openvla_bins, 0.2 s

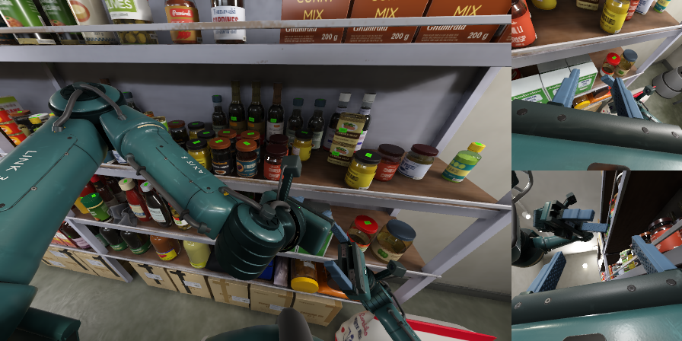R 171 164 385, -62 -75 -23, 34 -53 77, 100. L 117 79 354, 59 2 81, 74 38 -55, 50. Base. Head 10 35. Camera 1439, 0 -82 -57

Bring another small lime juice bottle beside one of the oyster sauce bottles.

128 128 128 128 128 128 232 128 128 128 128 128 128 116 127 101 128 128 128
